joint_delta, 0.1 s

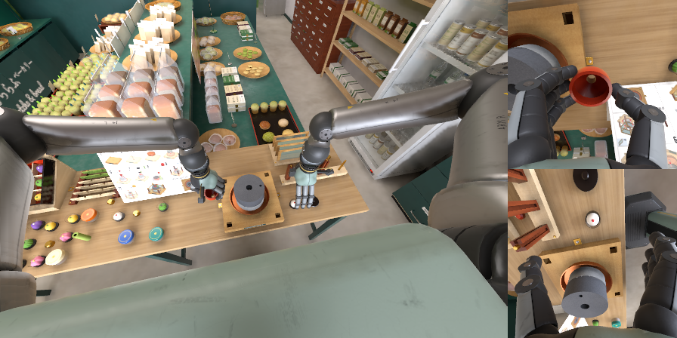R joints 99 51 -123 124 -65 -10 -14, 402 -252 189, 0 -1 -100, -99 12 0, 126, tips 0 -82 141, 23 81 143, 0 81 143, -23 81 143. L joints 91 25 -111 109 -71 -6 72, 448 98 189, -1 0 -100, 18 98 0, 52, tips 0 33 145, 23 -29 146, 0 -36 147, -23 -29 146. Torso joints 930. Base. Camera 126 -14 803, 54 -11 -84, -19 -98 0

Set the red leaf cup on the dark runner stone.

R511537492462502520398500t500501500i500501500m500499500r500500500 L506451515480488516531485t500490498i500501500m500513498r500502500 B500500500
